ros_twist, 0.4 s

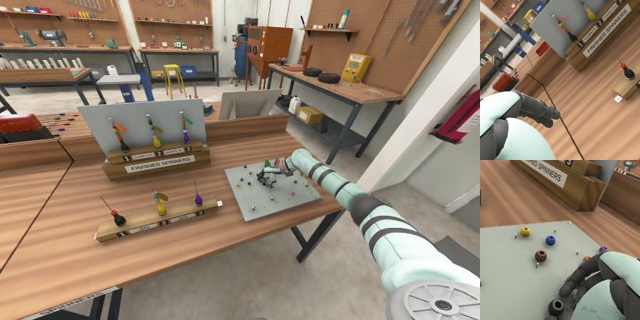R 573 -328 -1, -21 37 -91, 87 50 0, 14, tips 14 20 91, 14 58 91, 5 37 62. L 307 401 318, 0 0 -100, -100 0 0, 81, tips 13 10 103, 18 -89 104, 3 -90 105. Base. Head -20 32. Camera 153 -31 550, 72 -29 -63, -34 -94 5

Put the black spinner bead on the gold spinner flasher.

right_twist: {linear: {x: -0.001, y: 0.002, z: -0.002}, angular: {x: 0.00, y: 0.00, z: 0.00}}
right_gripper: {position: 0.007}
right_thumb: {thumb_x: 0.000, thumb_y: 0.013, thumb_z: -0.001}
right_index: {index_x: -0.001, index_y: -0.013, index_z: 0.000}
right_middle: {middle_x: 0.000, middle_y: 0.000, middle_z: 0.000}
left_twist: {linear: {x: 0.000, y: 0.000, z: 0.000}, angular: {x: 0.00, y: 0.00, z: 0.00}}
left_gripper: {position: 0.081}
left_thumb: {thumb_x: 0.000, thumb_y: 0.000, thumb_z: 0.000}
left_index: {index_x: 0.000, index_y: 0.000, index_z: 0.000}
left_middle: {middle_x: 0.000, middle_y: 0.000, middle_z: 0.000}
cmd_vel: {linear: {x: 0.000, y: 0.000}, angular: {z: 0.000}}
head: {pan: 0.00, tilt: 0.00}
